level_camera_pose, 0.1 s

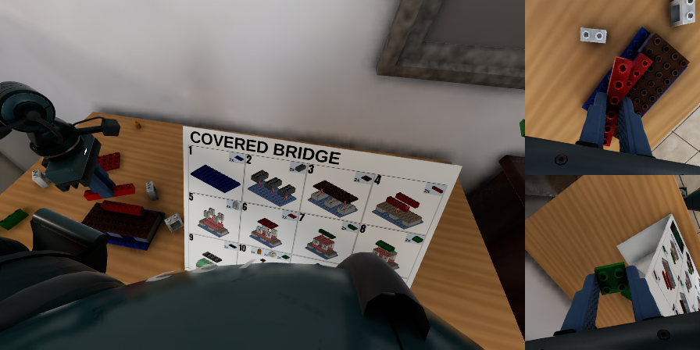R 342 181 228, 0 100 1, -52 0 -86, 31. L -335 412 304, 9 100 2, 23 0 -97, 14. Base. Head 22 50. Camera 513, 0 77 64, 100 0 0
R586545307500600501448500414031 L416603326509600502523500403014 B500500500 E500500

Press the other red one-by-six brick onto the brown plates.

R586545307500600501448501414000 L417606314511599499493500400000
